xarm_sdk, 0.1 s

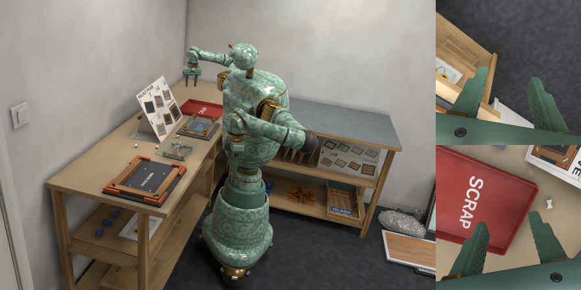R 146 -576 217, -1 -8 -100, 99 -12 0, 46. L 370 409 209, 1 0 -100, 25 97 1, 46. Base. Camera 1072 1535 978, -43 -78 -46, -89 44 9
right.set_servo_cartesian([146.2, -576.2, 216.7, 179.8, 4.5, 83.0])
right.set_gripper_position(358)
left.set_servo_cartesian([370.0, 409.3, 209.0, 179.7, 0.6, 165.8])
left.set_gripper_position(355)
base.move(0.0, 0.0, 0.0)

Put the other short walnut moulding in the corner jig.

right.set_servo_cartesian([146.9, -575.9, 216.7, 179.9, 4.5, 83.0])
left.set_servo_cartesian([370.9, 409.6, 208.5, 179.7, 0.5, 165.8])
base.move(-9.0, -11.5, 0.1)
